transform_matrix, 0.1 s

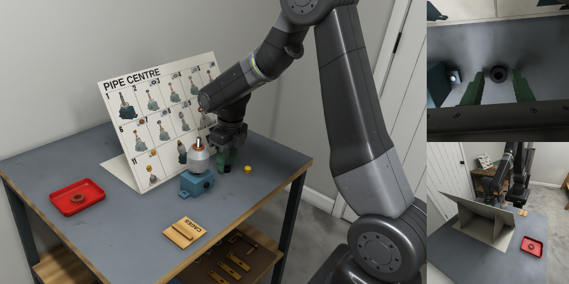R 528 -114 22, 0 0 -100, 1 -100 0, 42. Base. Camera 12 556 598, 56 -65 -51, -74 -67 5
matrix: 1.000 0.010 0.000 0.528 0.010 -1.000 0.002 -0.114 0.000 -0.002 -1.000 0.022; gripper: 0.042
base: 0.000 0.000 0.000

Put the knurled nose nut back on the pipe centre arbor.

matrix: 1.000 0.010 0.001 0.527 0.010 -1.000 0.001 -0.114 0.001 -0.001 -1.000 0.015
